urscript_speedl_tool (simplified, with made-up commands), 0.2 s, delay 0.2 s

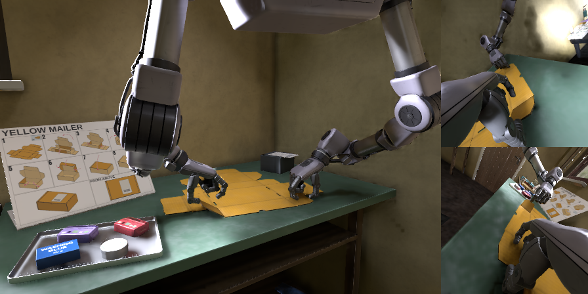R 260 338 905, -11 99 -3, -94 -12 -31, 27, tips 16 17 109, 23 75 109, 5 44 74, -11 40 66, -27 37 60. L -42 298 808, 15 99 5, -94 16 -30, 29, tips 15 -15 109, 23 -75 109, 5 -44 74, -11 -40 66, -27 -37 60. Base. Camera 1109, 0 17 99, 100 3 0

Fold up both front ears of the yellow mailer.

right: speedl(in_tool([0.000, 0.000, 0.000, 0.00, 0.00, 0.00]), a=5)
right: rq_move(222)
right: set_thumb([-0.003, 0.006, 0.001])
right: set_index([0.000, 0.000, 0.000])
right: set_middle([0.000, 0.000, 0.000])
right: set_ring([0.000, 0.000, 0.000])
right: set_little([0.000, 0.000, 0.000])
left: speedl(in_tool([0.002, -0.097, -0.022, -0.14, 0.00, -0.01]), a=5)
left: rq_move(206)
left: set_thumb([0.003, -0.007, -0.003])
left: set_index([0.000, 0.000, 0.000])
left: set_middle([0.000, 0.000, 0.000])
left: set_ring([0.000, 0.000, 0.000])
left: set_little([0.000, 0.000, 0.000])
set_base([0.000, 0.000, 0.00])
